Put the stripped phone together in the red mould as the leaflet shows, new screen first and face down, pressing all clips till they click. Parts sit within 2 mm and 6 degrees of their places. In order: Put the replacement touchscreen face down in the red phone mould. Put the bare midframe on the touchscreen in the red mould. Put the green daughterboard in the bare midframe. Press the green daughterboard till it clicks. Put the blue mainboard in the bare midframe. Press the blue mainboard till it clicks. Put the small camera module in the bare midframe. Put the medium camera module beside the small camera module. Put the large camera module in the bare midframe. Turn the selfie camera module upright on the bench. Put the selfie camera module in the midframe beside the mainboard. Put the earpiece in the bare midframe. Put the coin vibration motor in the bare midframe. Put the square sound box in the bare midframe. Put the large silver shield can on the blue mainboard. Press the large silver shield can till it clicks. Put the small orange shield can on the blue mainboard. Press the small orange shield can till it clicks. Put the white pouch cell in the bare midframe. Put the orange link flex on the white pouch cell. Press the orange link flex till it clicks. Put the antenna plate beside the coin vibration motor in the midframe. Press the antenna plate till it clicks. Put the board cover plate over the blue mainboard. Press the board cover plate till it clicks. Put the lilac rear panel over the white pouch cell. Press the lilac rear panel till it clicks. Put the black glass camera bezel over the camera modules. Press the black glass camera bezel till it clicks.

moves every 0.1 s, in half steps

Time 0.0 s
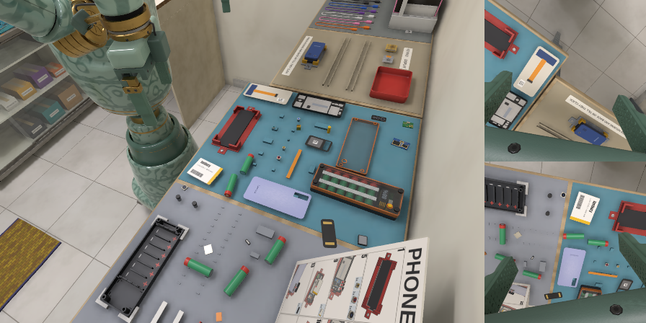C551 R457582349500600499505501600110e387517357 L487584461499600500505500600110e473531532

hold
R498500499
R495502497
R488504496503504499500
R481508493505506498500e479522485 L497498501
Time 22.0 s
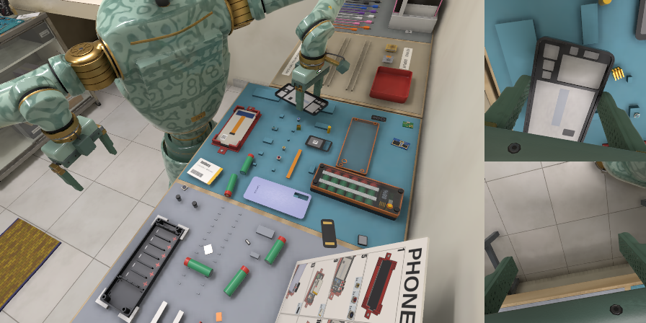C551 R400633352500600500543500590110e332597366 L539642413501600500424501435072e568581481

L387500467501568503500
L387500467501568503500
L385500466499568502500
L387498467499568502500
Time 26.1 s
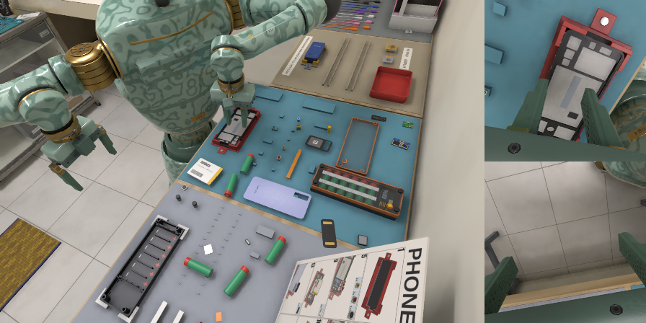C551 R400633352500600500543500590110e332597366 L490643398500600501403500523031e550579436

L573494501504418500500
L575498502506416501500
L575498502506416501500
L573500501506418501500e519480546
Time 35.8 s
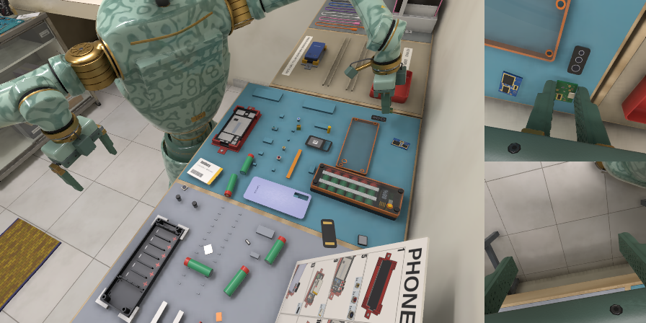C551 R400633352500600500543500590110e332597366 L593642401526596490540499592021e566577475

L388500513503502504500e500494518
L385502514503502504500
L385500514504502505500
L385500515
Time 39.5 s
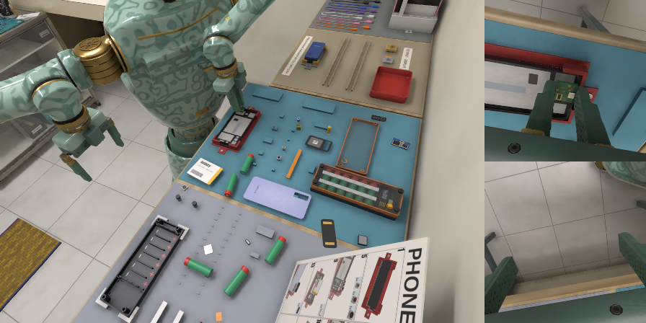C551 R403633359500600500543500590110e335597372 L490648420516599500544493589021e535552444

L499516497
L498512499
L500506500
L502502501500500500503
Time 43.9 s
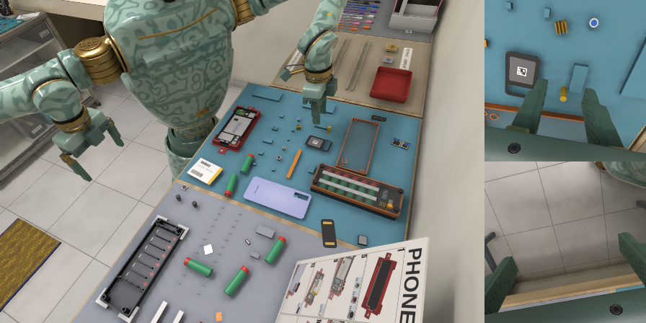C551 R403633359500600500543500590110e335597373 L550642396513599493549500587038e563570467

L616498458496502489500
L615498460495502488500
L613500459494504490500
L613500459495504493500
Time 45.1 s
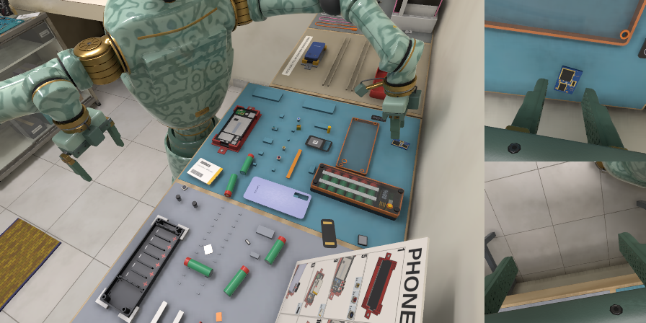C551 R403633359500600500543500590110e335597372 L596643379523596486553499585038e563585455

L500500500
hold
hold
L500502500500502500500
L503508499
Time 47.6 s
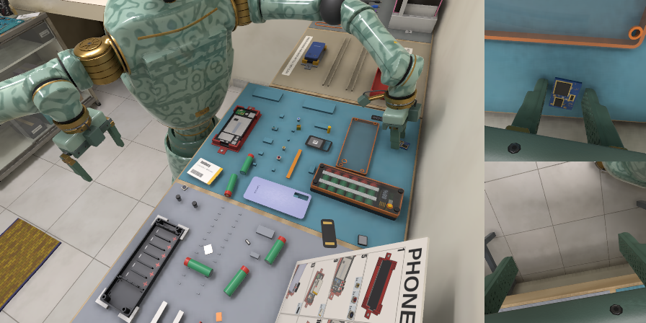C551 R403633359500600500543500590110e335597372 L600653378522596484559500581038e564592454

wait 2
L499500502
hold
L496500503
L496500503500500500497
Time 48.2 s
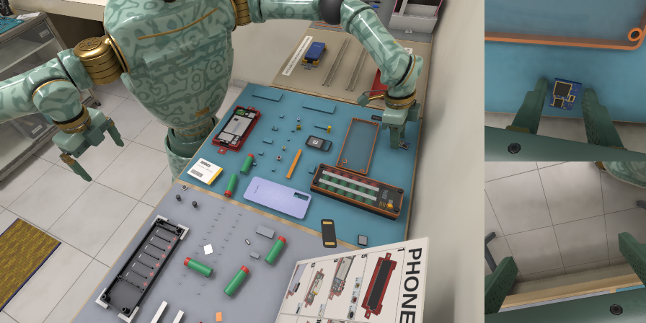C551 R403633359500600500543500590110e335597372 L600653378522596484559500581038e564592455

L497500501500500500496
L499500502500500500497
hold
L499500502500500500497
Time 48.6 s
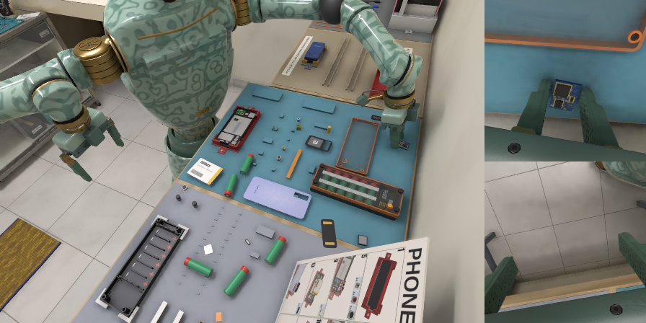C551 R403633359500600500543500590110e335597372 L599653378522596484559500581032e564592455

hold
L500498500500500500497
hold
hold
L499500502
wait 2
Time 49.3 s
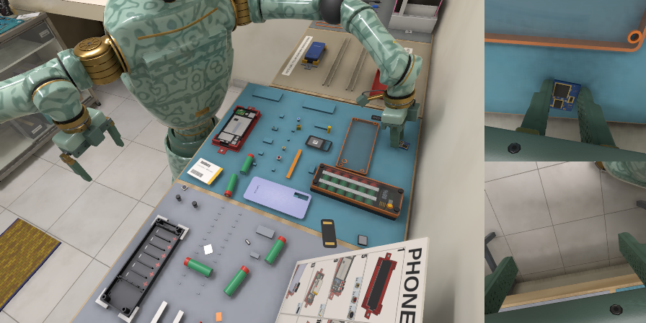C551 R403633359500600500543500590110e335597372 L599653379522596484559500581027e564592455

L500476500
L496452500
L479440503
L456448507500498500500
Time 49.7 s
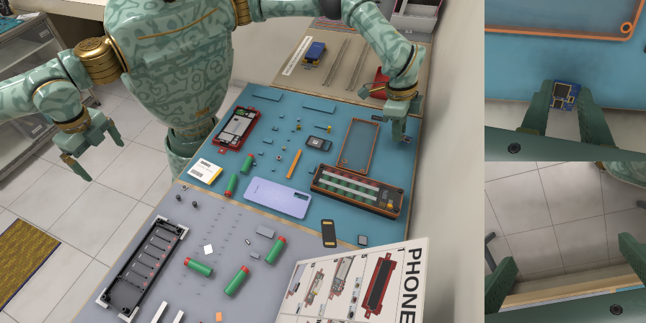C551 R403633359500600500543500590110e335597372 L598646379522596483559500581027e564588456

L426468509501496503500
L402486513
L388496513501496503500e498464517
L385500515500494504500
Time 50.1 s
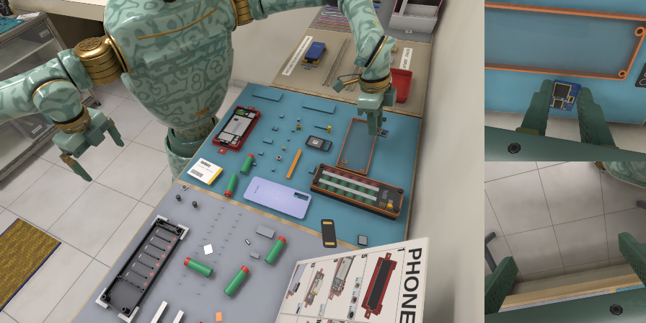C551 R403633359500600500543500590110e335597372 L579642381522596485557500582027e564581461

L385500515
L385500515500496504500
L383500514502494505500
L383500514502494505500
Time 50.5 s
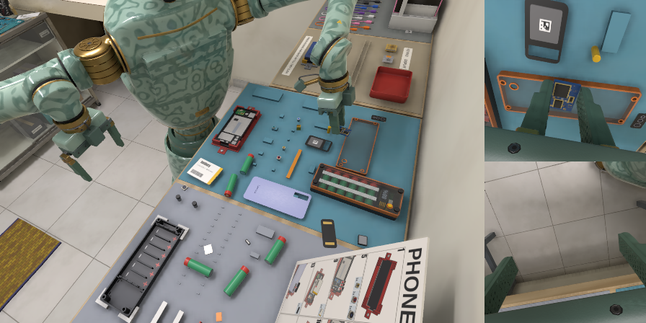C551 R403633359500600500543500590110e335597372 L558642384520597485554502584027e562574460

L384500513500496504500
L383500514500496504500
L383498514502496505500
L383498514502496505500
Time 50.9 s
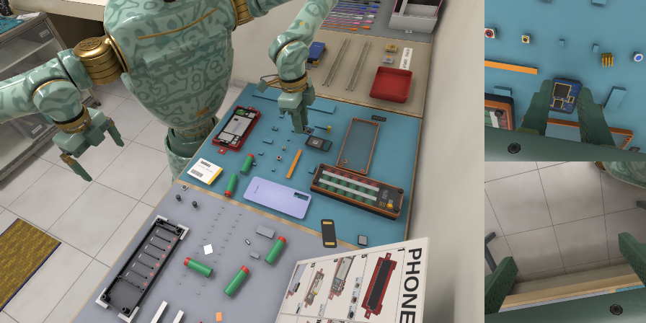C551 R403633359500600500543500590110e335597372 L531642387518597487550502586027e556568454

L384500513500496504500
L383500514500496504500
L383498514500496504500
L385500515500496504500
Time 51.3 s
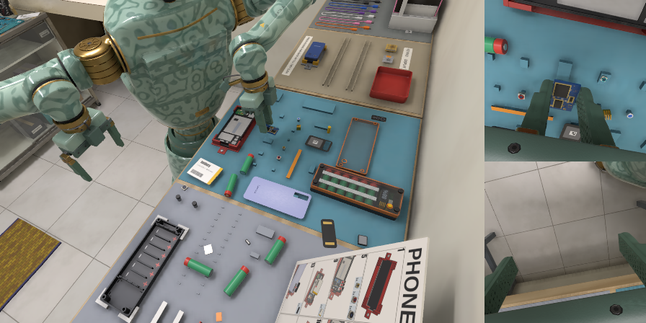C551 R403633359500600500543500590110e335597372 L507642390517598488547503588027e545562444

L385500515500496504500
L389500515502496505500
L404504512500496504500
L426512509501496503500
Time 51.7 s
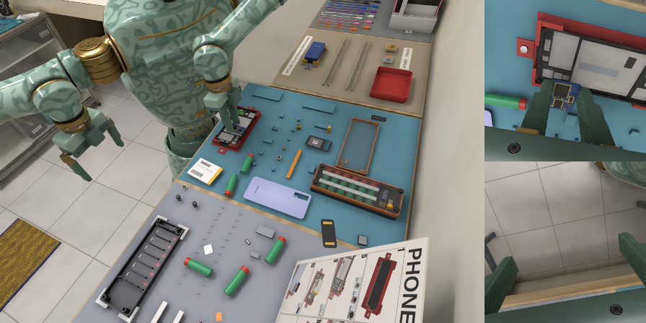C551 R403633359500600500543500590110e335597372 L484642393515598489544503590027e530558435

L454522506
L476528503
L492520503
L499506502499500502500
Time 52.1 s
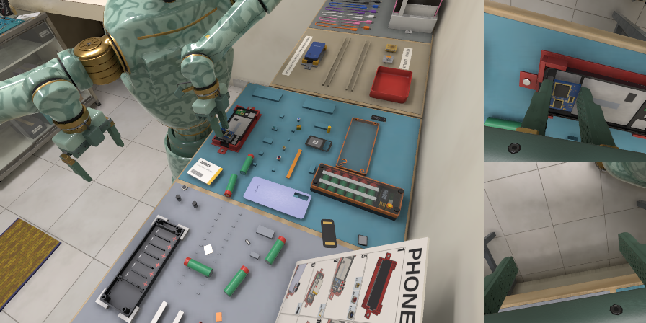C551 R403633359500600500543500590110e335597372 L478647394515598490543503590027e524559431

hold
hold
hold
hold
L499506502500502500500
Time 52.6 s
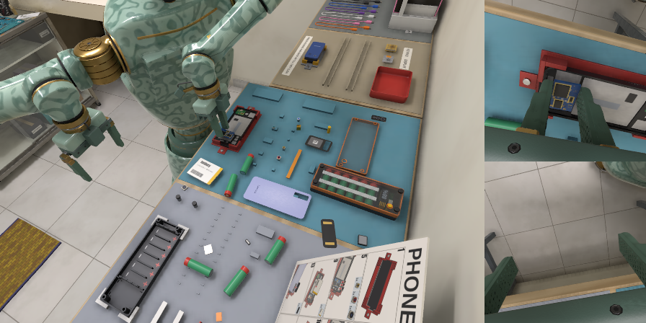C551 R403633359500600500543500590110e335597372 L478647394514598489543504590027e525559431

L498512504499502497500
L498512504499502497500
L499508502
hold
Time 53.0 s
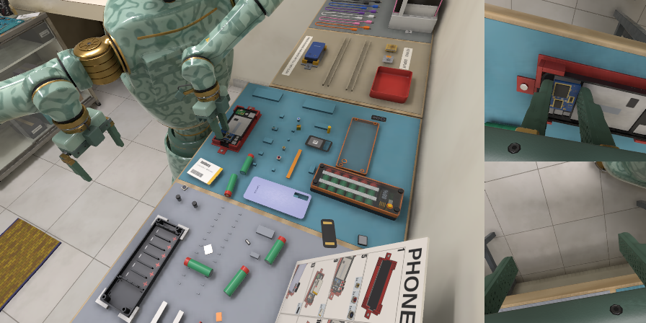C551 R403633359500600500543500590110e335597372 L477650394515598489544503590027e524560430

L500502500500500500504
hold
hold
L499498502
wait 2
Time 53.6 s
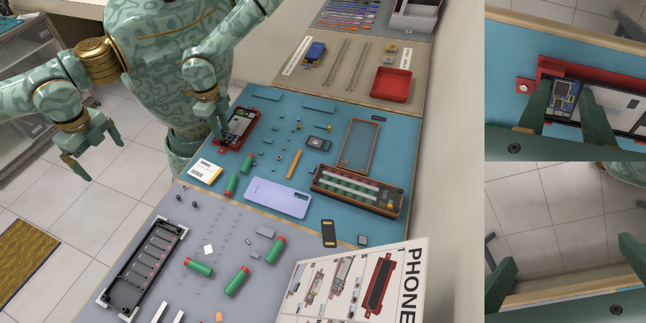C551 R403633359500600500543500590110e335597372 L477650394515598489544503590031e524560430

hold
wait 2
L504494500505500507500
L508492497512500515500
L513494496514500521500
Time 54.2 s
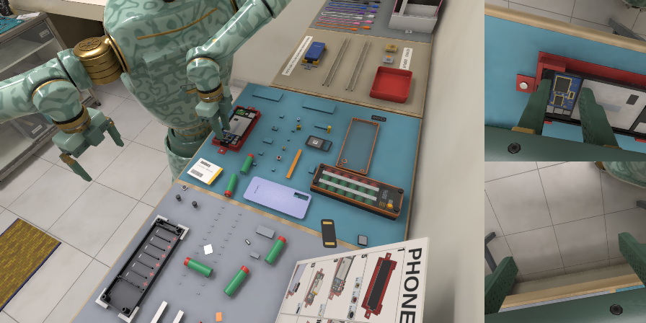C551 R403633359500600500543500590110e335597373 L478649394510599493544502590031e527562431

L513498496514500521500
L508500497511498514500
hold
L499498502500500500500
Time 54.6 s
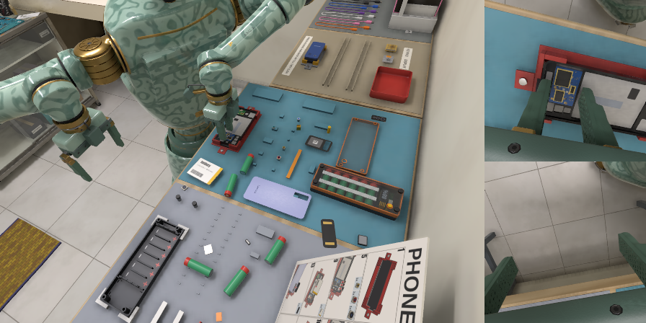C551 R403633359500600500543500590110e335597373 L480649393500600500543500590031e534567432

L499498502498500499469
hold
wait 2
L499500502
L499502502
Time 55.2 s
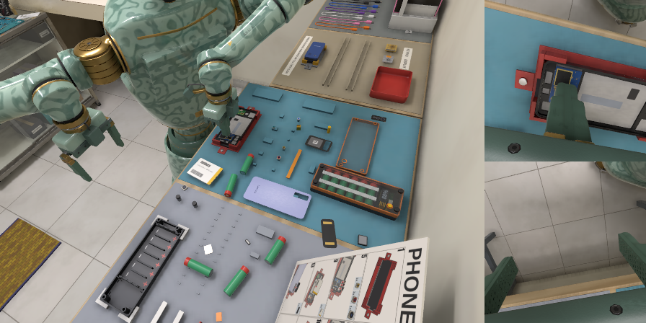C551 R403633359500600500543500590110e335597372 L480649393500600499543501590000e534566432

L499506502
hold
hold
hold
L500500500
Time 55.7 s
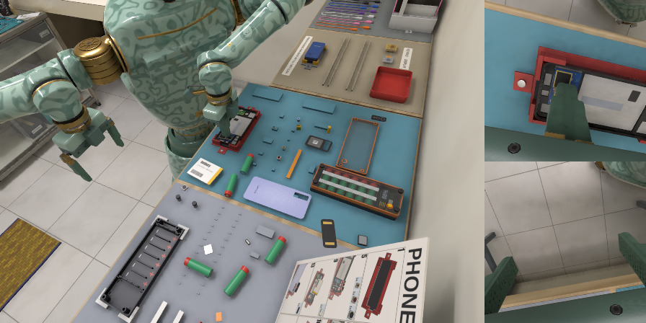C551 R403633359500600500543500590110e335597372 L480650393500600499543500590000e534567432

L500504500
L500506500
L499506502
L499504502
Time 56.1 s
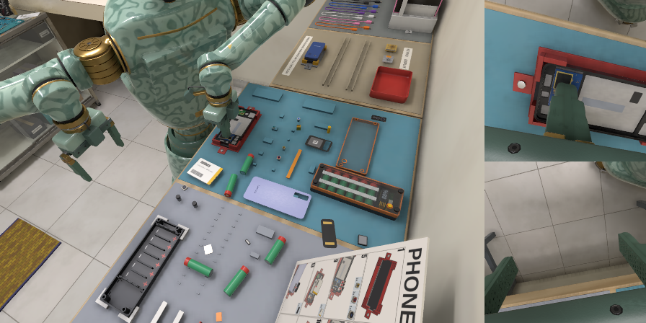C551 R403633359500600500543500590110e335597372 L480650393500600499543501590000e534567432

hold
L500500500
hold
hold
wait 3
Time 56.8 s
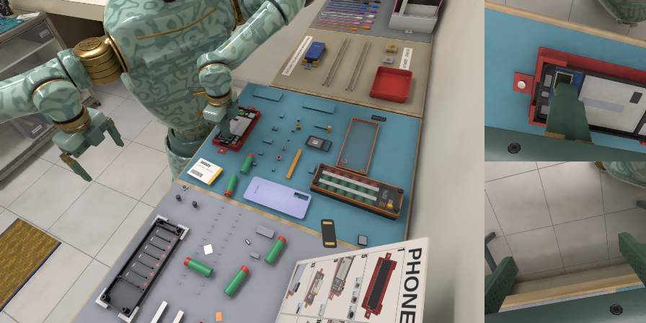C551 R403633359500600500543500590110e335597372 L480650393500600499543501590000e534567431

L499500502
L498502504
L496502503502502501500
L496502503
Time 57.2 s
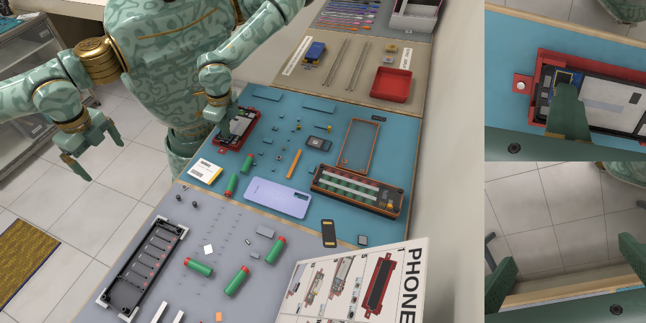C551 R403633359500600500543500590110e335597372 L479651393500600500544500590000e534567431

L496502503
hold
hold
hold
L496506503
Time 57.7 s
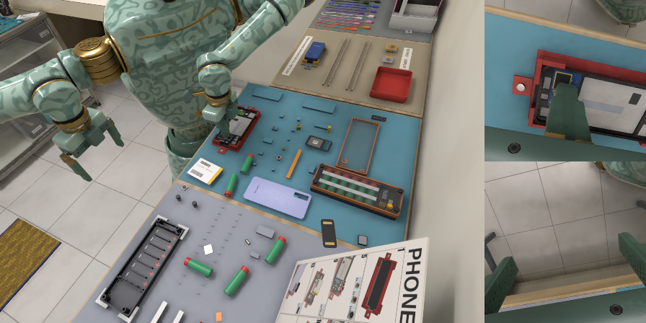C551 R403633359500600500543500590110e335597372 L479651394500600500544500590000e533568431

L496510503
L496514503
L498516504
L496516503
L496516503
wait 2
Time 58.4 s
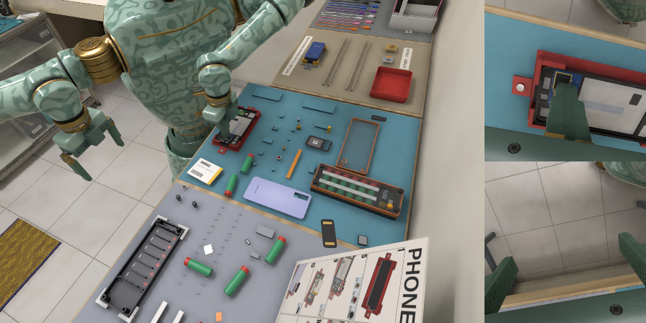C551 R403633359500600500543500590110e335597372 L479651394500600500544500590000e533568431

L499490502
L503468499502500501518
L525454490503500504500
L550454481505500507500
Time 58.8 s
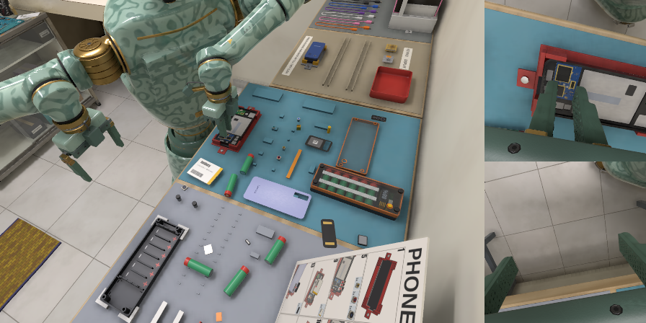C551 R403633359500600500543500590110e335597372 L481646393499600501544500590018e535565433

L581472469507502513500
L598492462510502516500
L606500460511502519500
L605500461509502518500
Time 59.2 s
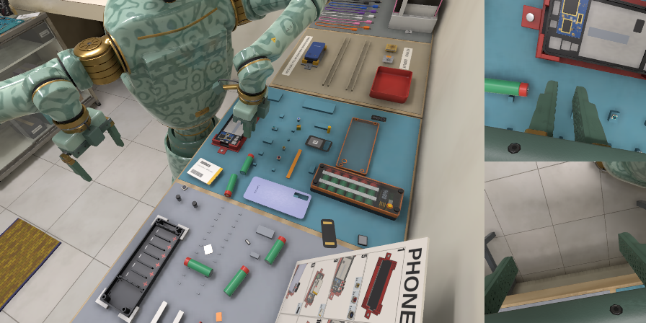C551 R403633359500600500543500590110e335597373 L500642385487599507546499589018e546572439

L601502464508502515500
L591506466509502513500
L564518476506500510500
L536528487504500506500
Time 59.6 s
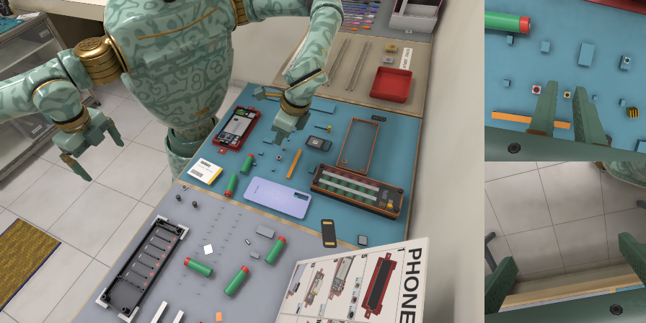C551 R403633359500600500543500590110e335597373 L518643378476596513547500588018e551581440

L513522496
hold
hold
hold
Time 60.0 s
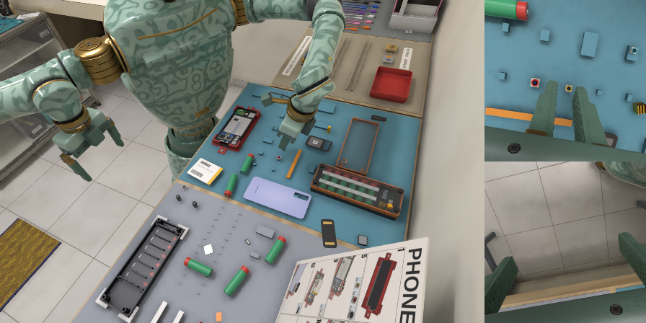C551 R403633359500600500543500590110e335597372 L520646377475596513547500588018e551583439

hold
L499502502
L499506502
L498510504
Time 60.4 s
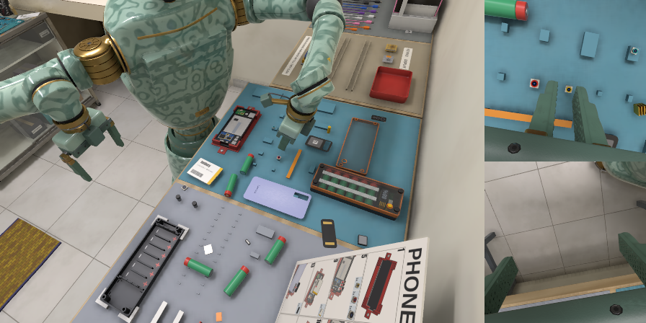C551 R403633359500600500543500590110e335597372 L520647377475596513547500588018e551584439

L498510504500498500500
L500510504
L500510504
L500510504
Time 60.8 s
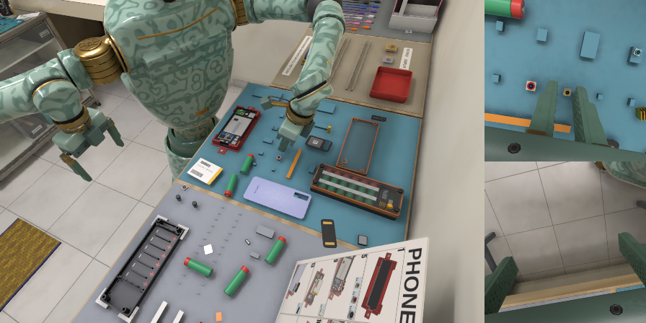C551 R403633359500600500543500590110e335597372 L520649378475596513546500589018e551585439

L498508504500498500500
L498508504
L498510504
L500510504
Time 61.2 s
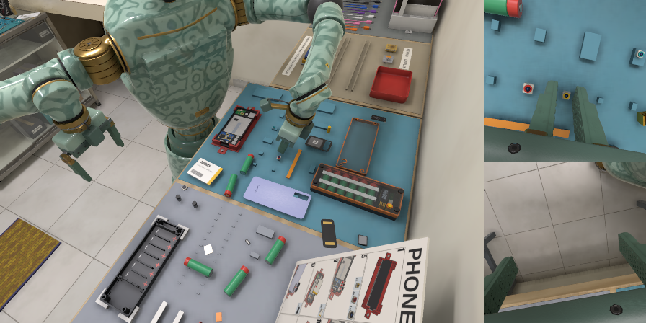C551 R403633359500600500543500590110e335597372 L520652379475596513545499589018e552586440

L500510504
L498510504500498500500
L499510502
L500508500
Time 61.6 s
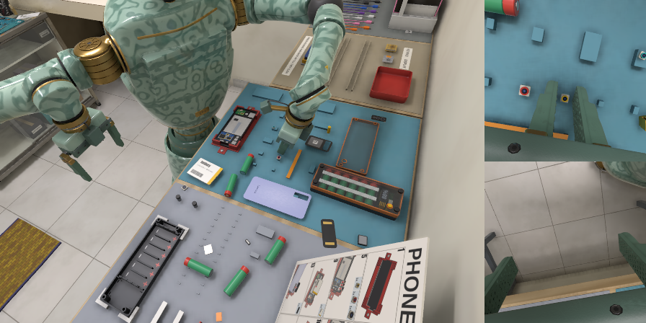C551 R403633359500600500543500590110e335597372 L520653379475596513544500590018e552587440

L500498500
hold
hold
hold
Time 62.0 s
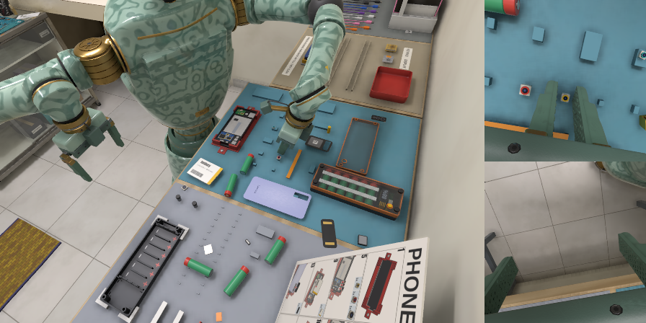C551 R403633359500600500543500590110e335597372 L520653379475596513545499590018e552587440

L499500502
hold
L499496502498500499500
L499488502
L500484500
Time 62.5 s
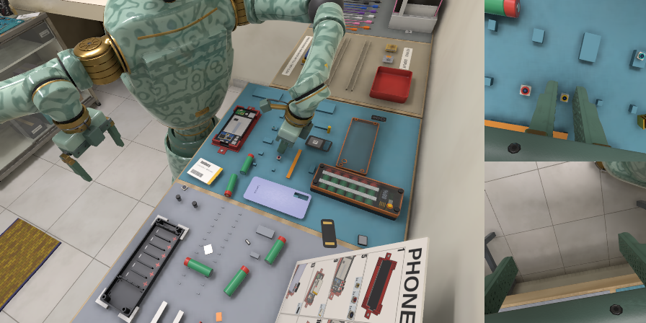C551 R403633359500600500543500590110e335597372 L520652379475596512545500590018e553586440

hold
hold
L499500502500500500489
hold
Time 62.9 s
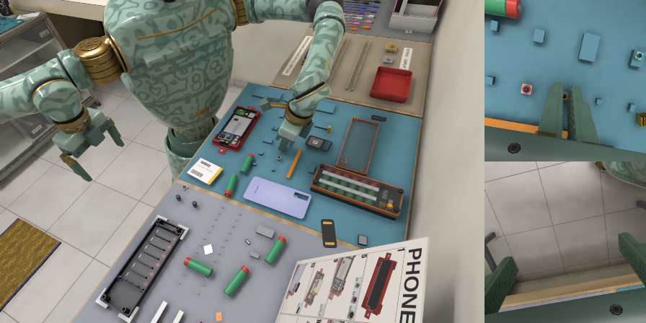C551 R403633359500600500543500590110e335597372 L520651379476596512545500589007e552586440

hold
hold
L502498501500500500497
L502498501500500500506
hold
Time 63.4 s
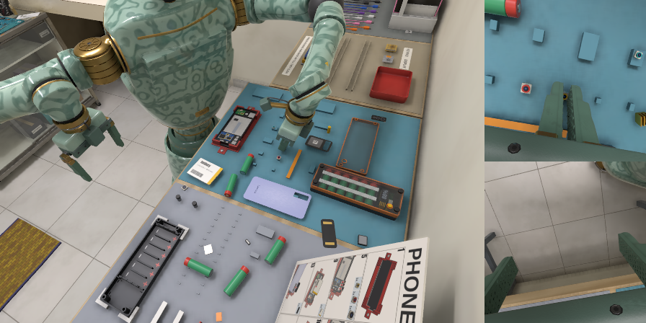C551 R403633359500600500543500590110e335597372 L520651379476596512545500589007e553586440

hold
hold
hold
L497476501
L492456503498500499500
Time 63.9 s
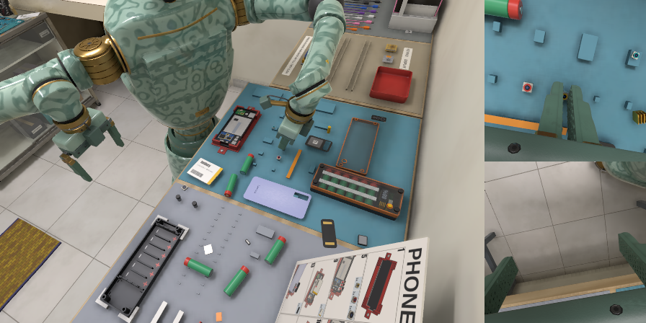C551 R403633359500600500543500590110e335597372 L520650379475596512545500590007e552585440

L474452511494500495500
L452462520489500490500
L426476530486498488500
L410490535482498486500
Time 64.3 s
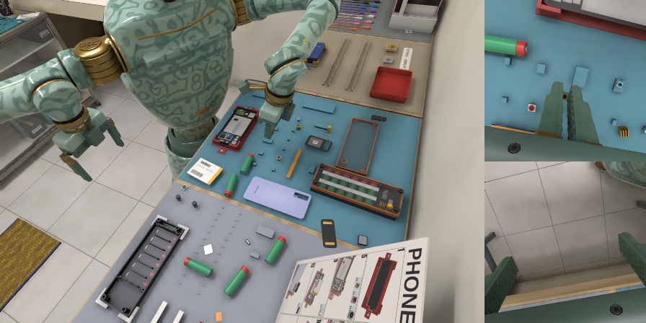C551 R403633359500600500543500590110e335597372 L508642384483598504544504590007e552576443

L404498539480498486500
L408500536480498486500
L422506530486500488500
L441514524489500490500
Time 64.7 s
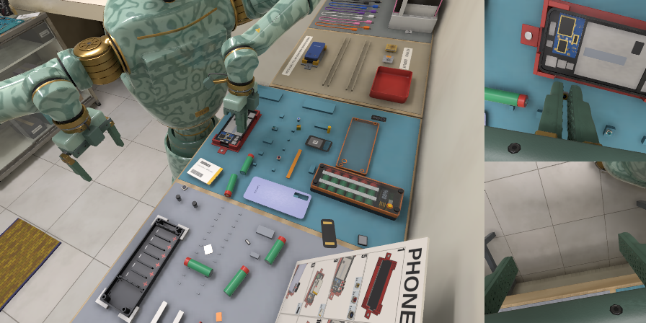C551 R403633359500600500543500590110e335597372 L490643391494599492544510589007e546568441

L466524514
L485528508496500498500
L496518503
L499506502
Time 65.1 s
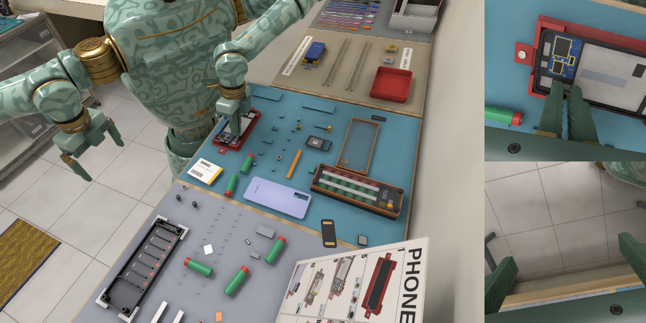C551 R403633359500600500543500590110e335597372 L487648392496599489544511589007e543568439

hold
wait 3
L498506499
L498512499
L498514499
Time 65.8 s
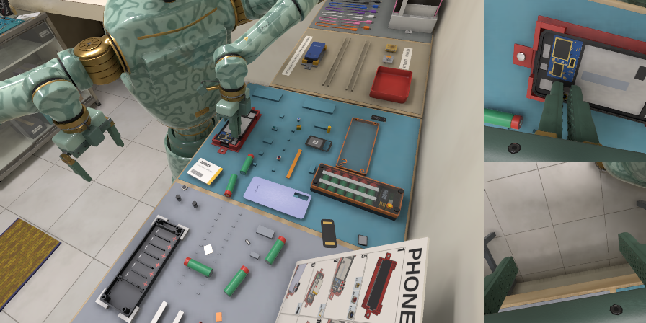C551 R403633359500600500543500590110e335597373 L487649392496599490544511589007e543569438

L499510502
L498506504
L497502505
L496500507
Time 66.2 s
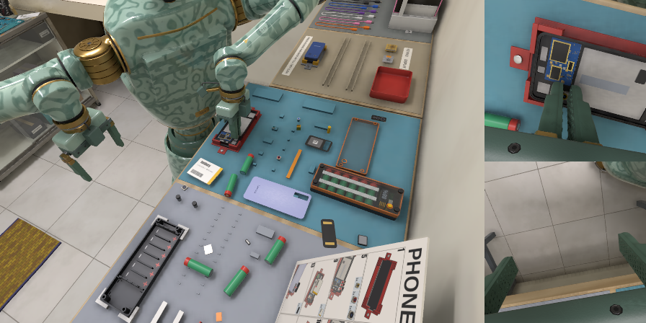C551 R403633359500600500543500590110e335597372 L487651393496599489544511589007e543569438

L498500508
hold
L499500506502500501500
hold
hold
L499498502500500500500
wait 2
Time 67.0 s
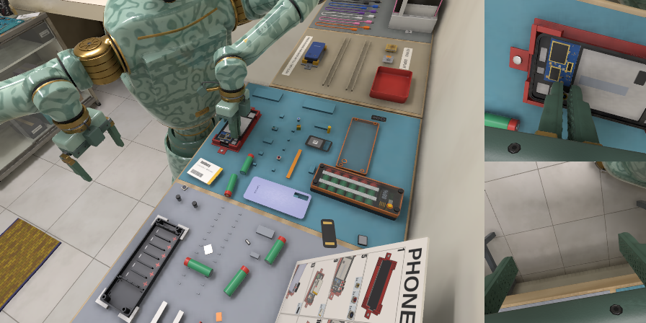C551 R403633359500600500543500590110e335597372 L487651393496599489544512589007e543569438

hold
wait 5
L499498502500500500510
L499498502500500500504
hold
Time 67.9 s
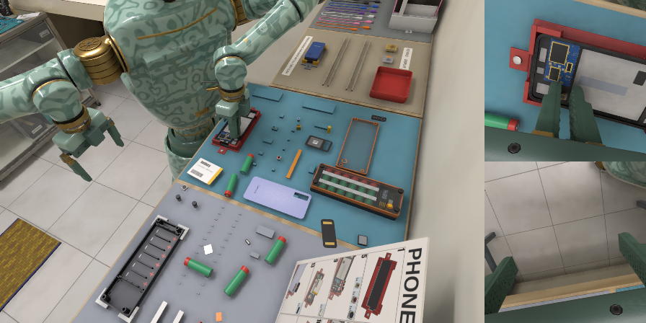C551 R403633359500600500543500590110e335597372 L486650393496599489544512589011e543569438

L500500500
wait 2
L499494502
L500486504502500501500
L504472500504506502500
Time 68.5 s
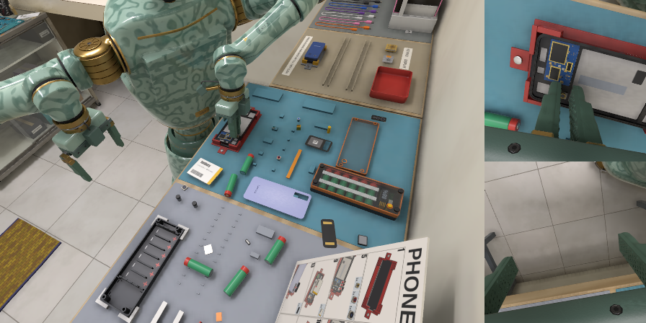C551 R403633359500600500543500590110e335597372 L486650393495599489544512589011e543568438

L511458492505518503500
L519460480510536503509
L532476469515556505500
L541492460519570507500
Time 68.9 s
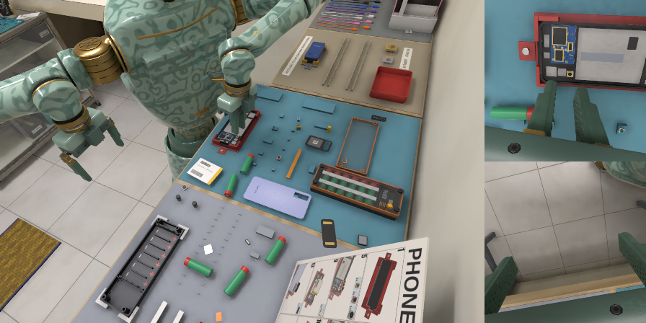C551 R403633359500600500543500590110e335597373 L490642389491600498564508576020e546571439

L543498459521576508500
L543500459520576505500
L545500460521576504500
L548500459521576499500
